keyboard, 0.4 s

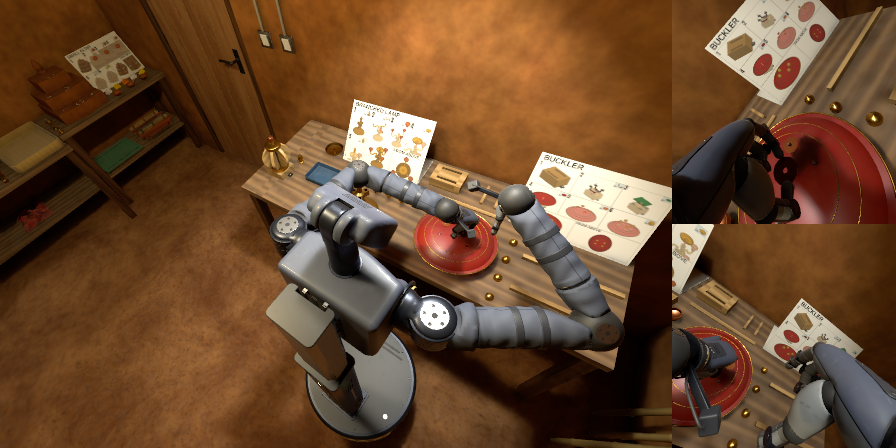R 387 793 563, 0 100 0, 61 1 79, 61, tips 15 -5 124, 15 98 126, 6 44 75, -10 40 66, -21 39 59. L 345 1017 669, 0 100 0, -88 -1 -48, 19, tips 15 -22 107, 17 -67 108, 6 -44 64, -10 -43 57, -22 -41 52. Base. Camera 1165, -10 80 59, 99 12 0

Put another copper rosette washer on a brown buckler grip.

L> d21 f18 s12 e2 x15 thumb 1 0 -1
